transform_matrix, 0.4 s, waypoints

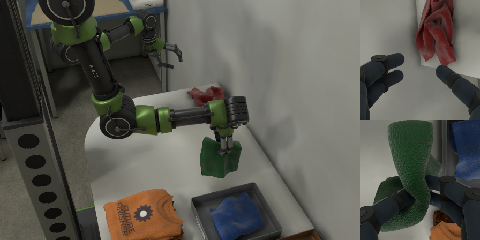R 491 -229 196, 0 0 -100, 0 -100 0, 6, tips 0 -11 142, 12 12 144, -12 12 145. L 488 306 224, 72 -20 -67, -65 17 -74, 39, tips 0 28 146, 12 -27 147, -12 -28 147. Base. Camera 61 -1103 1152, 23 72 -65, 95 -30 0
right matrix: 1.000 -0.001 0.002 0.491 -0.001 -1.000 -0.001 -0.229 0.002 0.001 -1.000 0.196; gripper: 0.006; thumb: 0.000 -0.011 0.142; index: 0.012 0.012 0.144; middle: -0.012 0.012 0.145
left matrix: -0.258 -0.648 0.717 0.488 -0.966 0.167 -0.197 0.306 0.007 -0.743 -0.669 0.224; gripper: 0.039; thumb: 0.000 0.028 0.146; index: 0.012 -0.027 0.147; middle: -0.012 -0.028 0.147
base: 0.000 0.000 0.000

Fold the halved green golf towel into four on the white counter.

right matrix: 1.000 -0.002 0.002 0.491 -0.002 -1.000 0.001 -0.229 0.002 -0.001 -1.000 0.163; gripper: 0.000; thumb: 0.000 0.012 0.129; index: 0.012 -0.006 0.136; middle: -0.012 -0.007 0.136
left matrix: -0.258 -0.648 0.717 0.488 -0.966 0.167 -0.197 0.306 0.008 -0.743 -0.669 0.191; middle: -0.012 -0.027 0.147
